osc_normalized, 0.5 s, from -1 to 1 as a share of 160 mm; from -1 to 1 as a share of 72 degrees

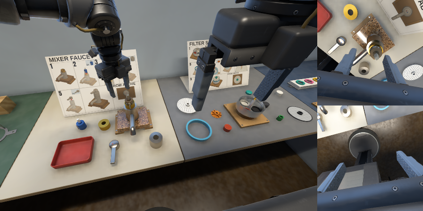R 268 -170 393, 0 0 -100, 0 -100 0, 110. L 563 51 213, 0 0 -100, 60 -80 0, 59. Base. Camera 129 -17 541, 69 -14 -71, -20 -98 0

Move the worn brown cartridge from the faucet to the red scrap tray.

[0.000, 0.000, 0.000, 0.000, 0.000, 0.000, -1.00, -0.001, -0.107, -0.343, -0.004, 0.000, -0.074, -0.07, 0.000, 0.000, 0.000]
